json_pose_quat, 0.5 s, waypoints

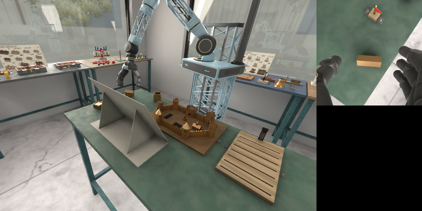R 586 -242 100, 27 35 -90, 74 -67 -4, 121, tips 0 -73 176, 30 70 178, 0 71 178, -30 70 178. Base. Camera 948 794 483, -46 -75 -47, -86 51 3
{"arm": {"position": [0.586, -0.242, 0.100], "rotation": [0.111, -0.893, -0.389, -0.198], "gripper": 0.121, "thumb": [0.000, -0.073, 0.176], "index": [0.030, 0.070, 0.178], "middle": [0.000, 0.071, 0.178], "ring": [-0.030, 0.070, 0.178]}, "base": [0.000, 0.000, 0.000]}

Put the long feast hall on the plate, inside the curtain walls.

{"arm": {"position": [0.585, -0.243, 0.069], "rotation": [0.110, -0.894, -0.386, -0.199], "gripper": 0.100, "thumb": [0.000, -0.061, 0.176], "index": [0.030, 0.059, 0.178], "middle": [0.000, 0.060, 0.178], "ring": [-0.030, 0.058, 0.178]}}
